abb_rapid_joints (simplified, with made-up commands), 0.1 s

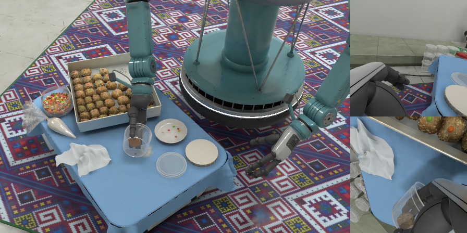R joints 18 21 -34 57 46 15 158, 501 -245 80, 97 25 1, 1 0 -100, 30, tips 15 24 124, 21 68 125, 4 70 126. L joints 29 15 -52 39 4 28 73, 428 90 38, 3 -75 -66, -100 -4 0, 95, tips 15 8 124, 21 -102 125, 4 -102 126. Torso joints 25. Camera 1102 39 851, -67 -18 -72, -28 96 2
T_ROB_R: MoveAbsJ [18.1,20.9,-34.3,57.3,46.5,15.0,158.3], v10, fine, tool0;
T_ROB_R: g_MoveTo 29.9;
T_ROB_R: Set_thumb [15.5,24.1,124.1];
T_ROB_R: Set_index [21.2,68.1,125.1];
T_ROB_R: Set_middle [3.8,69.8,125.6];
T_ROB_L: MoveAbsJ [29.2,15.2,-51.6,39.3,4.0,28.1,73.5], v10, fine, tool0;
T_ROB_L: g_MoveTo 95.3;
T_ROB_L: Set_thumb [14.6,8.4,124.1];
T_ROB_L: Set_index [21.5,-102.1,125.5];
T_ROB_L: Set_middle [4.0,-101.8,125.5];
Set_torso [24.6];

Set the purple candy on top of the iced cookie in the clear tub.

T_ROB_R: MoveAbsJ [19.0,22.2,-38.4,56.0,49.5,19.2,158.4], v200, fine, tool0;
T_ROB_R: g_MoveTo 14.9;
T_ROB_R: Set_thumb [15.8,28.9,123.3];
T_ROB_R: Set_index [21.3,65.5,124.9];
T_ROB_R: Set_middle [3.8,67.1,124.5];
T_ROB_L: g_MoveTo 95.2;
T_ROB_L: Set_thumb [14.6,8.4,124.6];
T_ROB_L: Set_index [21.5,-102.2,125.7];
T_ROB_L: Set_middle [4.0,-101.2,125.4];
